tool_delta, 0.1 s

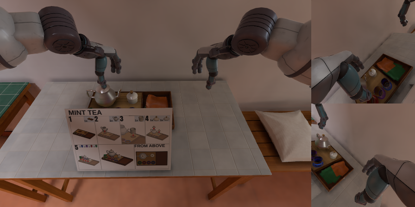R 190 391 486, 0 100 0, -29 1 96, 80, tips 21 8 153, 30 108 155, 6 108 155. L -182 390 487, 0 100 -1, -30 -1 -95, 80, tips 21 -8 153, 30 -108 155, 6 -108 154. Base. Head 0 49. Camera 725, 0 75 66, 100 0 0

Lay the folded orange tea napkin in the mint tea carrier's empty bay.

done
